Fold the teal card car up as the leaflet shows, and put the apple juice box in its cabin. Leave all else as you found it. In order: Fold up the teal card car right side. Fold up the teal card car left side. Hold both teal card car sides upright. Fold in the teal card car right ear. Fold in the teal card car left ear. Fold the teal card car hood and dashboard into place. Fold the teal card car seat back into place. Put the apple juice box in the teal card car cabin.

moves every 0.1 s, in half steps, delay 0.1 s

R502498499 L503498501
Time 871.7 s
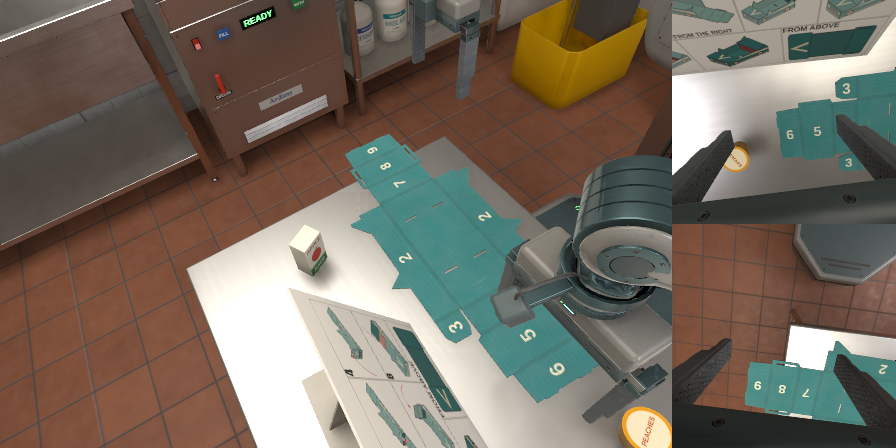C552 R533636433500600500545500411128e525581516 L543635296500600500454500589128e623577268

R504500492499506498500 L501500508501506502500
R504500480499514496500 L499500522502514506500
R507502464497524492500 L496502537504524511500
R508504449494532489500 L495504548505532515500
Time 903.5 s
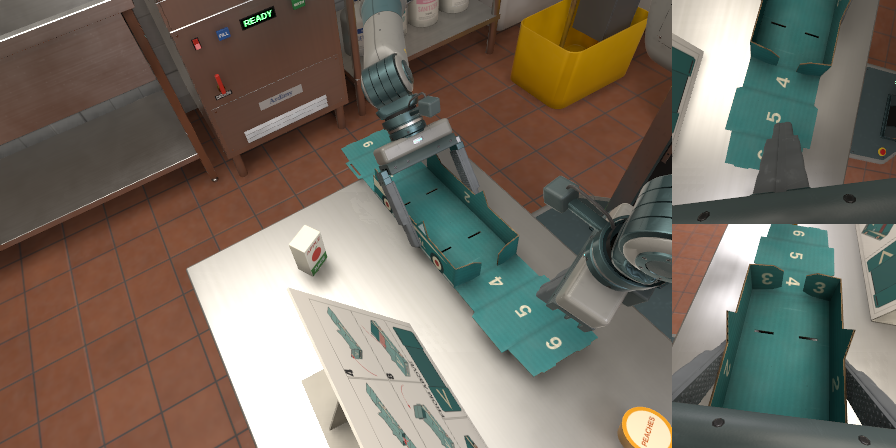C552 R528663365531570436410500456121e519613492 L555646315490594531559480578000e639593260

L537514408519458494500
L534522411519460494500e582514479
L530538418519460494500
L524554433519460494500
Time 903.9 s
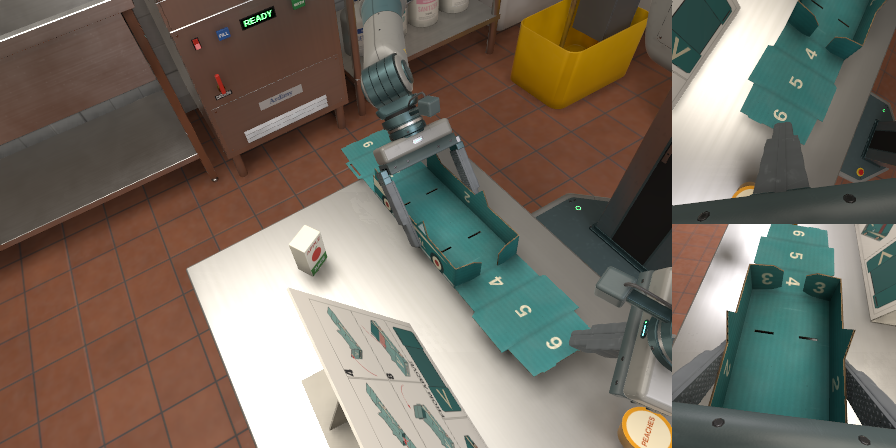C552 R528663365531570436410500456121e519613492 L560649301486591538540470586000e653595256

L511570465519458494500
L499580498517460494500
L488576527513470496500
L484564539508482497500
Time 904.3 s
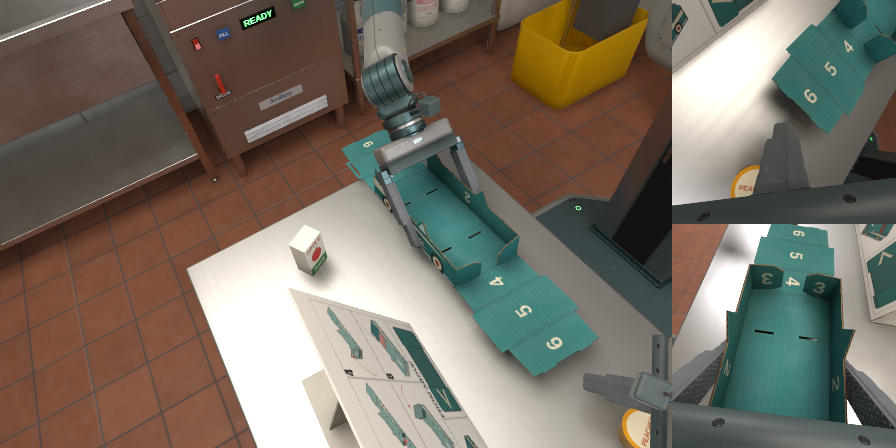C552 R528663365531570436410500456121e519613492 L561661296480587544518459589000e660602256

L481544544
L483530544
L487516532
hold
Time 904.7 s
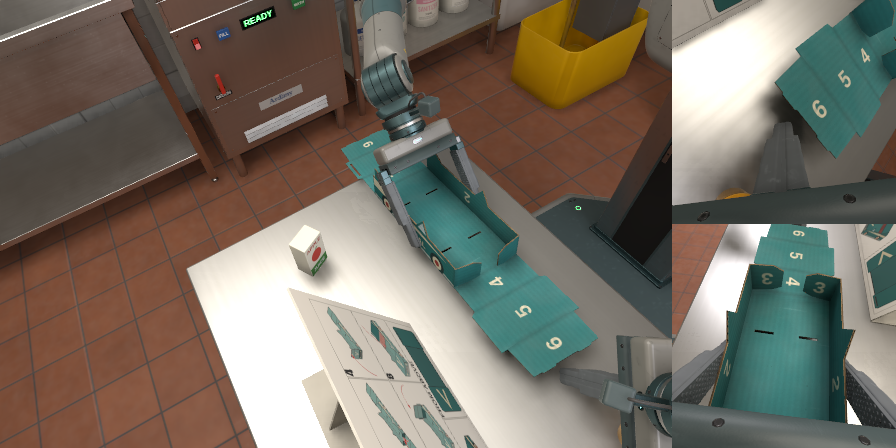C552 R528663365531570436410500456121e519613492 L558669303478586545513456589000e656606257

hold
hold
R503512501505500503500 L499488504
R502526499510500505500 L499474509500498500500
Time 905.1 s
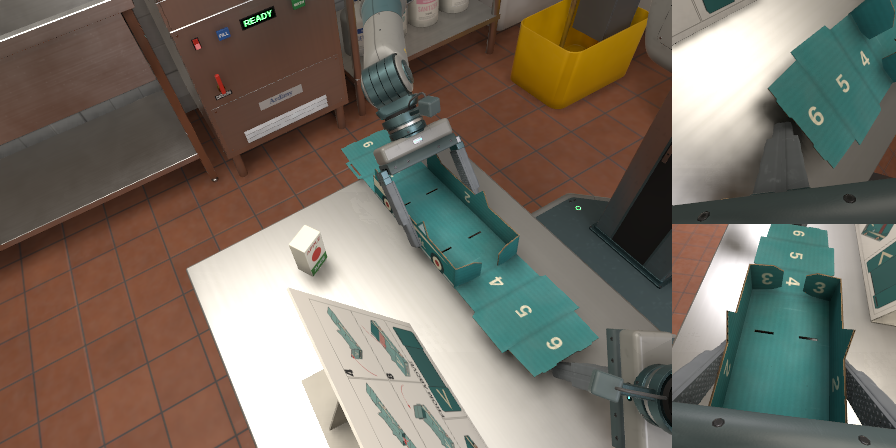C552 R528663365531571437410500456121e519613492 L558669304478586545513456589000e656606257

R502538499513500506500 L493448517503490495500e485474499
R502538499513500506500 L488428527505480490500
R502526499 L482412542508470485500
R503512501505500503500 L478406554508464480500
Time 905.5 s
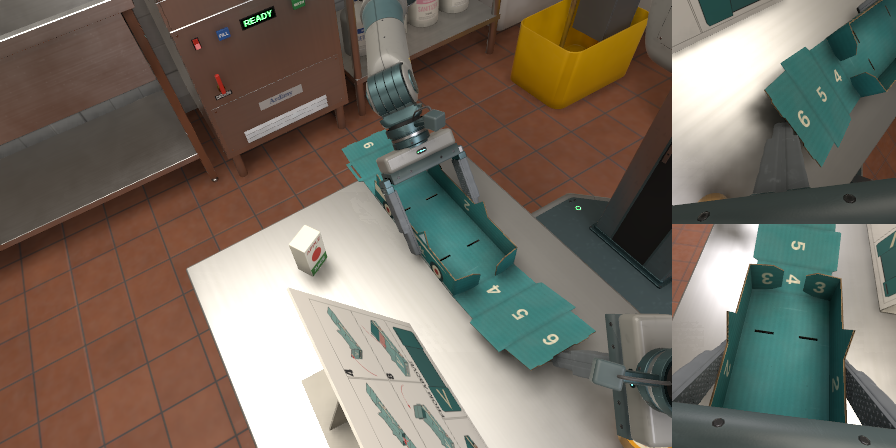C552 R528670364528576442410500457121e518613488 L555657308478586545499454589000e654601257

L473410559510462480500
L471418564510460480515
L472436562512460479500
R503500501 L473452559510460480531
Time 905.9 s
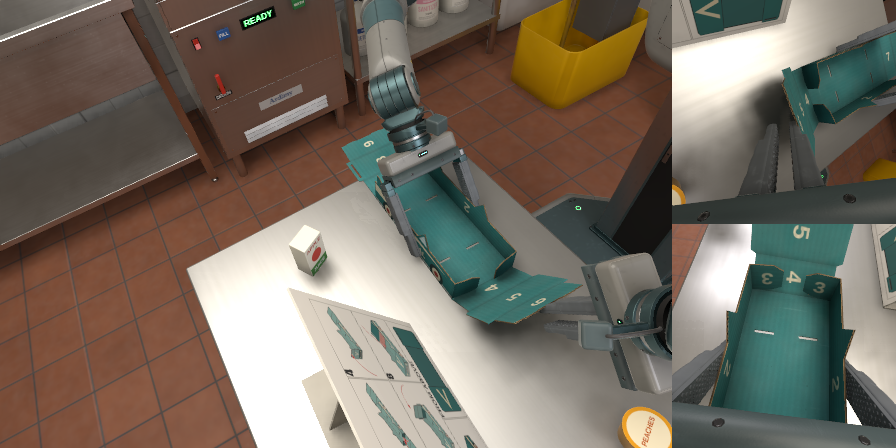C552 R528670364528577442410500457121e518613488 L550644319478587545473450582029e646595258

L475468559505472484500e448476515
L472480562501484491531e441480520
L468494570496496495500
L465506577495500497528
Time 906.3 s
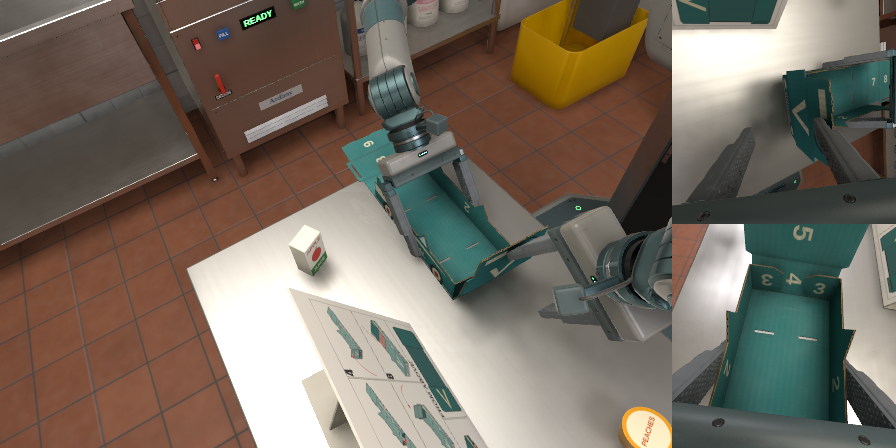C552 R528670364528577442410500457121e518613488 L545641329479588543462452579089e636591261

L463520584492500496500
L461528585492500496500
L465540577491500497500
R503500501500500500510 L470548567490500495500
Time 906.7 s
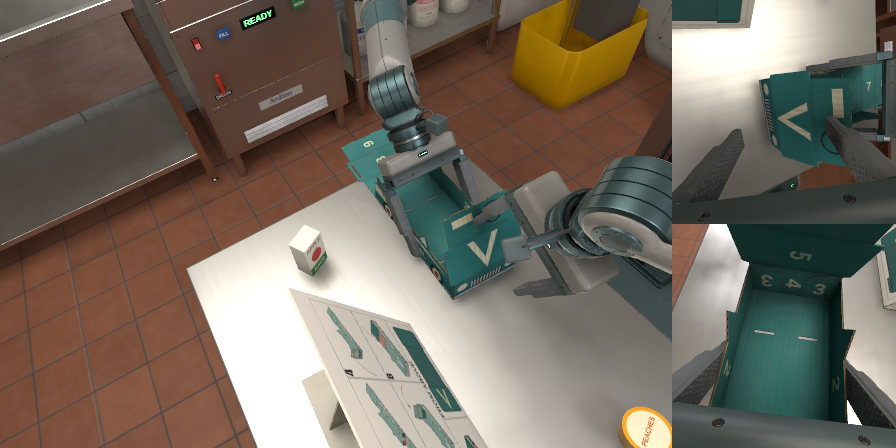C552 R528670364528577442410500456121e518613488 L538647343481590539460457581102e622591267

R503500501500500500504 L475552559485500494500
L479554551483500493505e428502549
L485552539480500492500e434494547
Re499498496 L490548522478500490500e443494544
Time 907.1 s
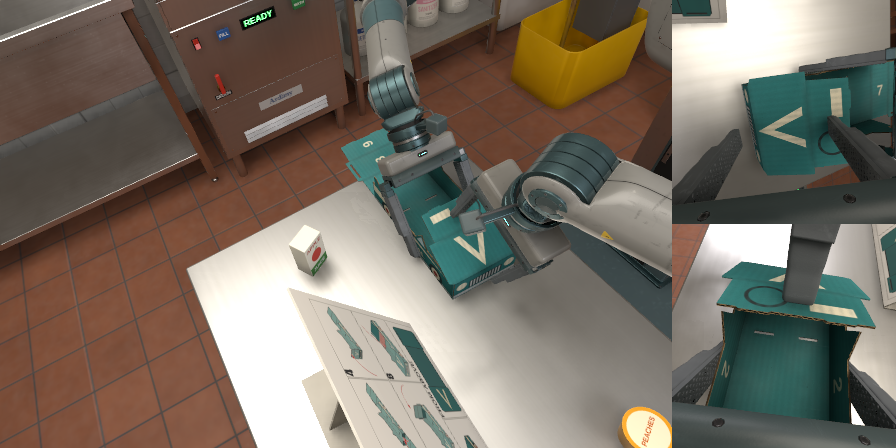C552 R528670364528577442410500457125e518613488 L535656351486594530459467585107e611592275

L497542509475500489500
L499534504475500489500
R502500499 L501528502475500487500
L503524501475500487494
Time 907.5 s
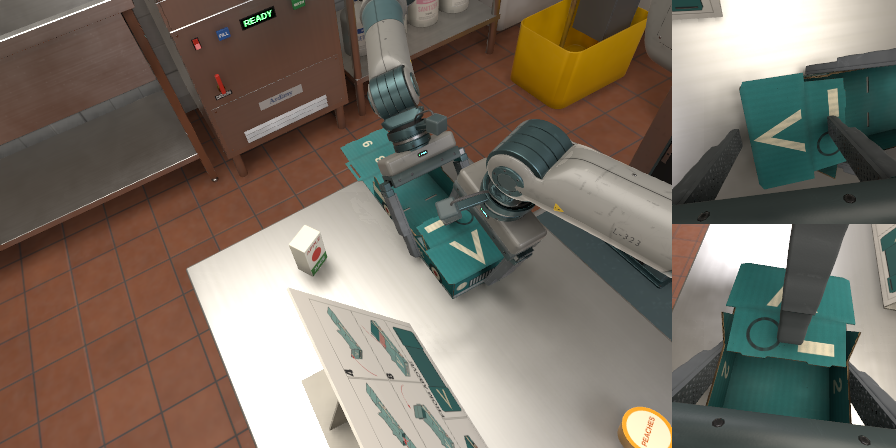C552 R528670364528577442410500457125e518613488 L534662352493598516457482588107e602590282

L504524499475500489500
L504522494480500492490
L506520492485500492500
L506514492488500496494
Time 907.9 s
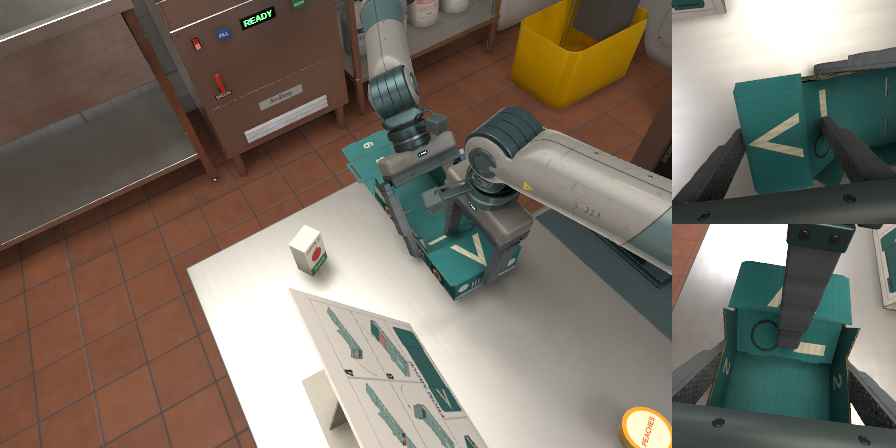C552 R528670364528577442410500457125e518613488 L535666351498600505456495590088e596589288

L506510492492500496500
L504506494496500499493
L504502494500500500500
hold
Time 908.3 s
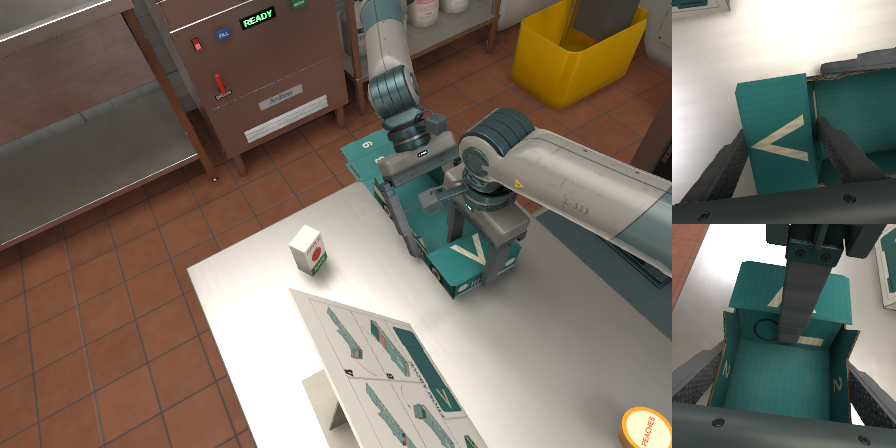C552 R528670364528577442410500457125e518613488 L535667350498600503456497590081e596589289

hold
hold
L502500499500500500494
hold
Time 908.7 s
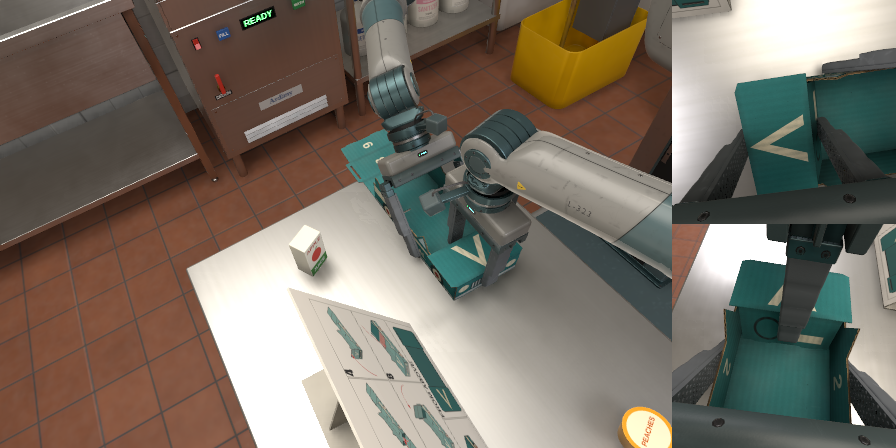C552 R528670364528577442410500457125e518613488 L535667350498600503456496590077e596589288

L502500499500500500492
L501502502
L501504504
L500510506
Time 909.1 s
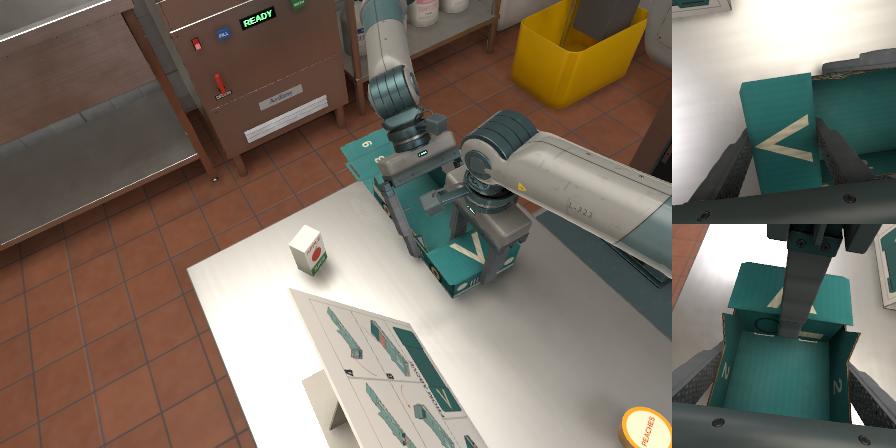C552 R528670364528577442410500457125e518613488 L535667350498600503456496590071e596589288

L498514507497500499500
L498518507
L498520507
L500522506500500500500
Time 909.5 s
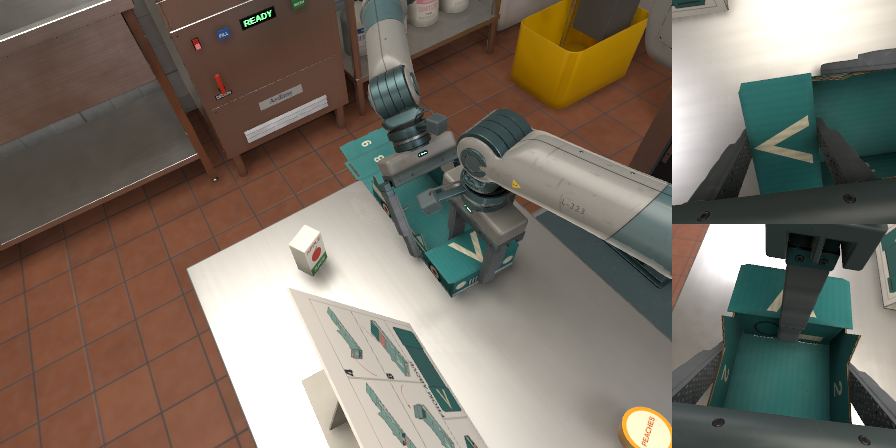C552 R528670364528577442410500457125e518613488 L534668351499600502456498590072e595590290

L500520506
L502518506
hold
hold
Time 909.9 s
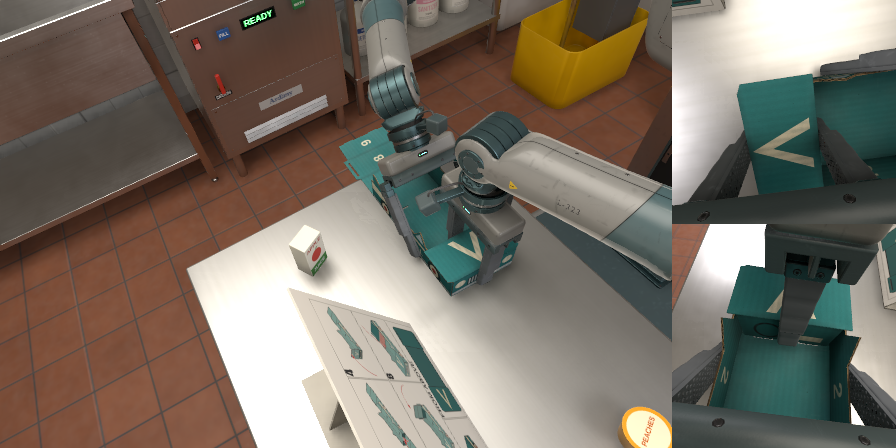C552 R528670364528577442410500456125e518613488 L534670351499600501456498590072e594591290

hold
R501496502500500500503 L503508501500500500494
R496478512
R490456527
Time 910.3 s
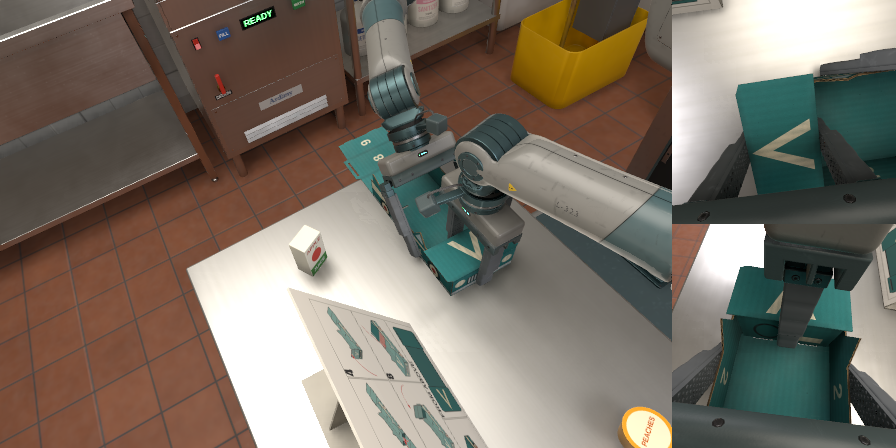C552 R528669365528577442410500457128e518612488 L534670351499600501456498590071e594591290

R481428544
R473412559 L503506501
R467406572499496503500 L503500501497500499500
R462410582499492504500 L502496499
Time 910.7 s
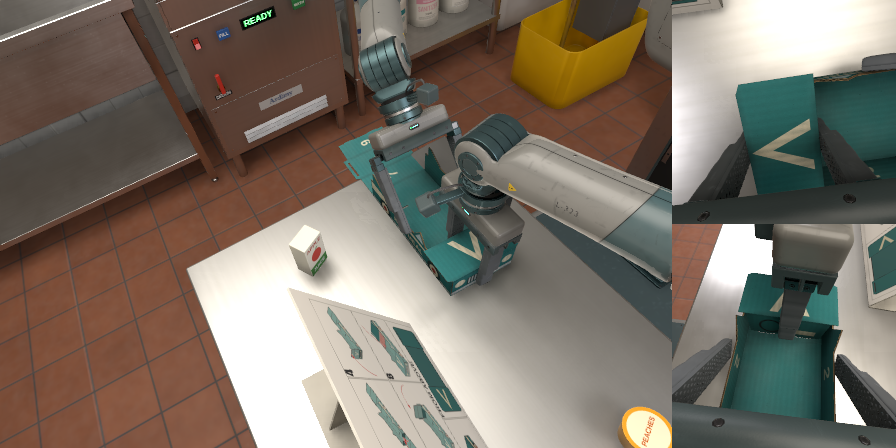C552 R523655376528577442410499456128e518606497 L534670351499600501456498590071e594591290

R459424592497482511500 L504496499497500497500
R455436599497474518460 L504494499
R453454606497466522500e521470563 L504496499
R451472611496464525460 L504498499497500499500
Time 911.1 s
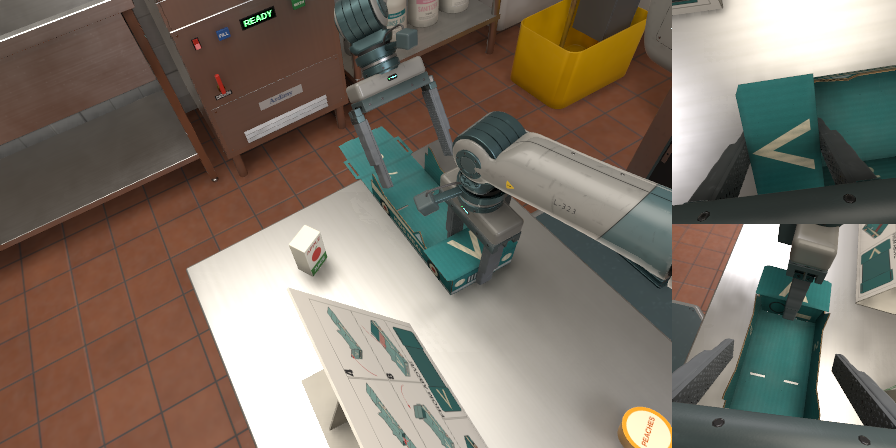C552 R515644393528578445419489443083e522600509 L534670351500600501456499590071e594591291

R447484614496464527460
R446492615496464527460
R446498615496464527460 L504498499503500501500
R447502614496464525460 L503496497505500503500e508496491
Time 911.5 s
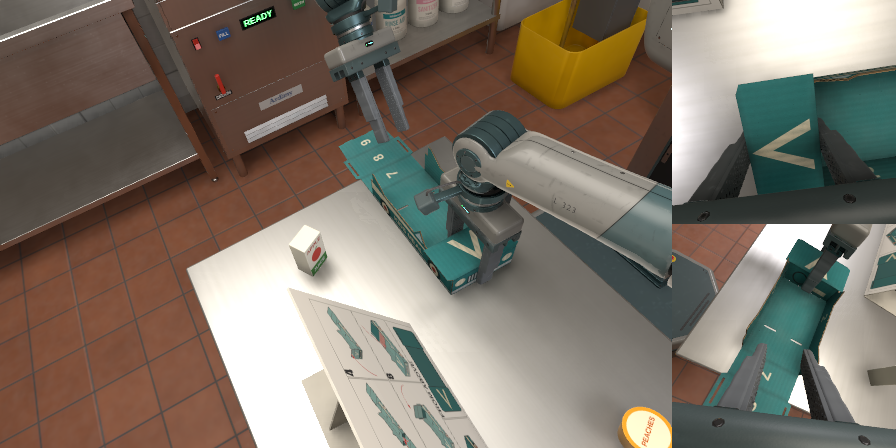C552 R505643412527581448435476428000e527598520 L534670351500600501456499590071e594591291

R447506614496464525486 L503494497508500504500e511500488
R448508616496464525500 L501492497510500505500
R448514616496464527500 L504492499513500506500
R447520614498464526500 L504494499513500506500
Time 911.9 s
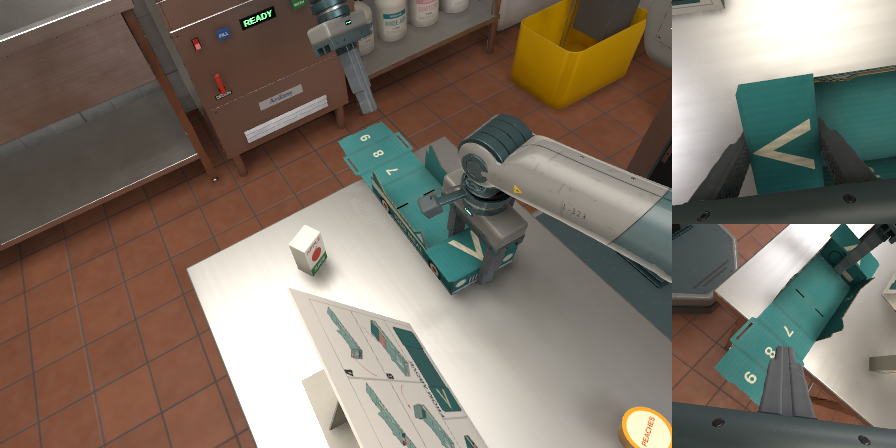C552 R496645432526583451456465417000e533597529 L535669351497600507456493590071e597591288

R449534607498464526500 L504492499511500507500
R456552595498464526500 L502492499510500505500
R475580559496466525500e513518515 L502494499
R496596518497470522500e505524503
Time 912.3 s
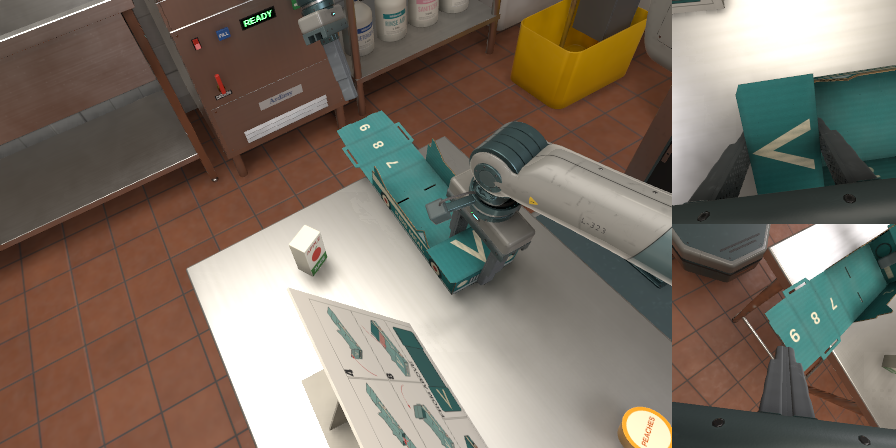C552 R489653446524585454477459412000e536598534 L535668351494599511457487589071e600592285

R511592482499480515500
R520574464
R523550456
R524530458
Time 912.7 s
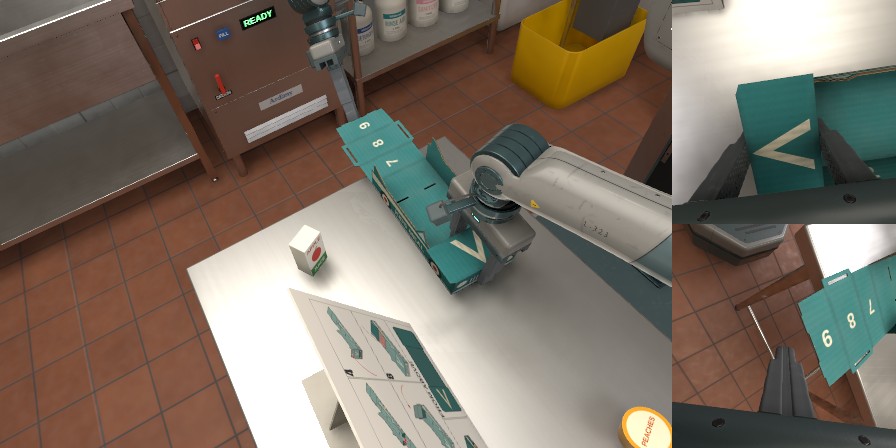C552 R491668441522587455487457411000e536603533 L534668351494599512457487589071e600592284

R519506468 L503502501495500497500
R513486477499498503500 L503506501487500494500
R511456477496490508500 L501510502480500492500
R514434472496480512500 L501508502480500490500
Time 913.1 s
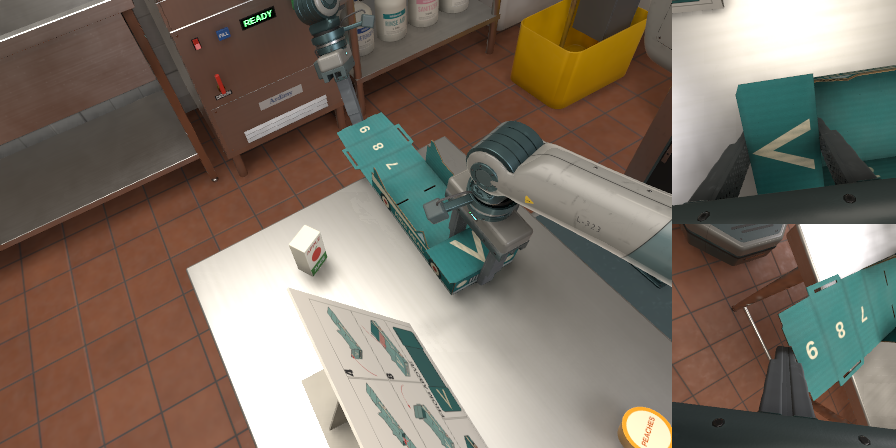C552 R493665437522587455491456411000e535603531 L534669351498600504456496590071e597591288

R521416461492470515500 L501504504487500494500
R526410451491464518500 L503502501
R530414444489462518500
R530422439490460520515e477482470
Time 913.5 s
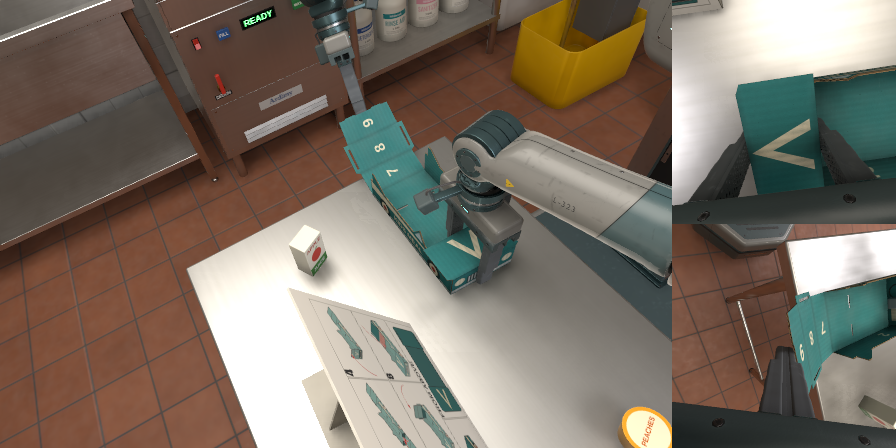C552 R496652430522587455511452413000e533600529 L534670351500600501456499590071e594590291

R530440444490458522500e477484468 L502498499497500499500
R528454446490460520536 L502498499
R528470446494470515500
R529482442499484509531
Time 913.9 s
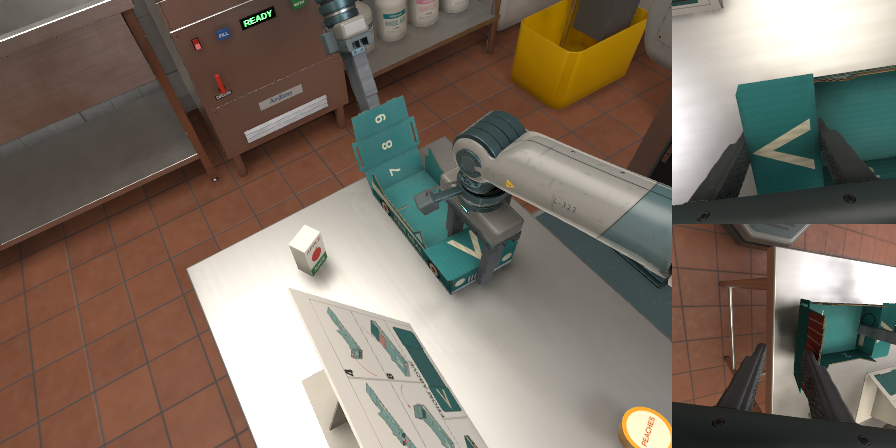C552 R502644420522587456537451421059e529598524 L534670351500600500456500590071e594590291

R535494434
R538504424505500503522
R541516421508500504500
R541524421510500505500
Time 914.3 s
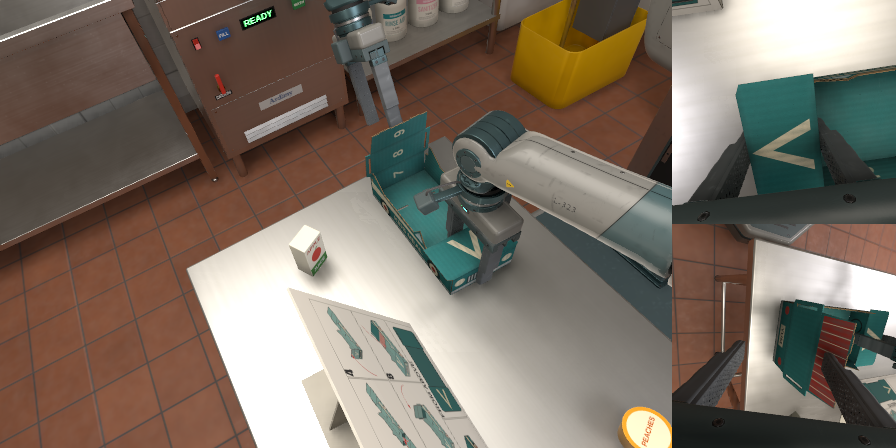C552 R507645407520589459539454420096e524599515 L534670351500600500456500590071e594590291

R537536429510500505500
R532542439510500505500
R530546444513500506500e476508434
R527548449516500509500
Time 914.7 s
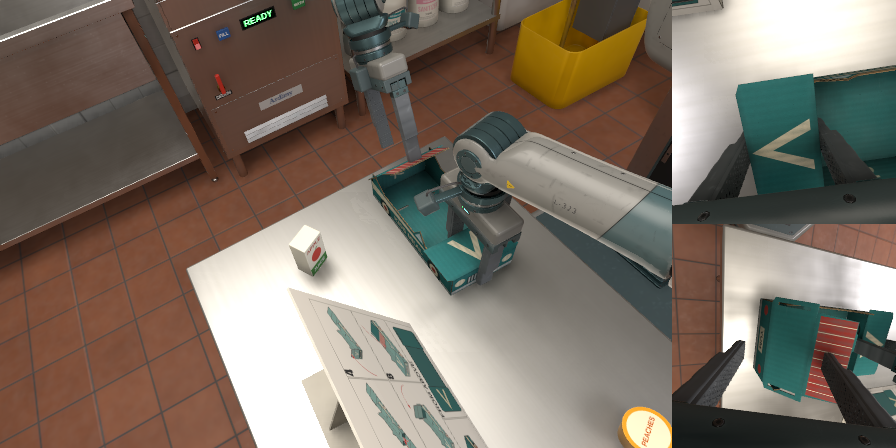C552 R512651398518592464540460417096e520601504 L534670351500600500456499590071e594590291

R521546461520500510500
R513542477520500510503
R508538491523500511500
R503532497525500513497
